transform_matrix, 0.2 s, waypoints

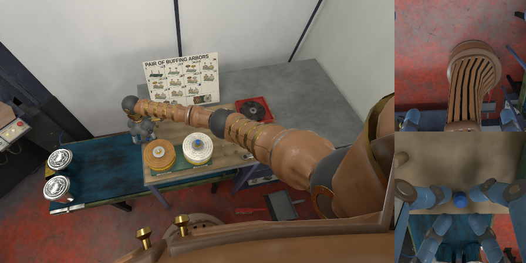R 662 101 48, -1 0 -100, -64 77 0, 39, tips 0 -29 179, 30 0 178, 0 30 179, -30 0 179. L -32 668 359, 0 0 -100, 82 58 0, 195, tips 0 110 179, 110 0 179, 0 -110 179, -110 0 179. Base. Head -17 60. Camera 100 -15 988, 47 -15 -87, -29 -96 0
right matrix: -0.772 -0.635 -0.005 0.662 -0.635 0.772 -0.001 0.101 0.004 0.003 -1.000 0.048; gripper: 0.039; thumb: 0.000 -0.029 0.179; index: 0.030 0.000 0.178; middle: 0.000 0.030 0.179; ring: -0.030 0.000 0.179
left matrix: -0.576 0.817 -0.002 -0.032 0.817 0.576 -0.001 0.668 0.001 -0.002 -1.000 0.359; gripper: 0.195; thumb: 0.000 0.110 0.179; index: 0.110 0.000 0.179; middle: 0.000 -0.110 0.179; ring: -0.110 0.000 0.179
base: 0.000 0.000 0.000
head: -0.298 1.050

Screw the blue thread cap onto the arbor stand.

right matrix: -0.772 -0.635 0.000 0.663 -0.635 0.772 -0.001 0.100 0.000 -0.001 -1.000 0.033; gripper: 0.031; thumb: 0.000 -0.028 0.179; index: 0.030 0.001 0.178; middle: 0.000 0.029 0.179; ring: -0.030 0.001 0.178
left matrix: -0.576 0.817 -0.002 -0.032 0.817 0.576 -0.001 0.668 0.000 -0.002 -1.000 0.359
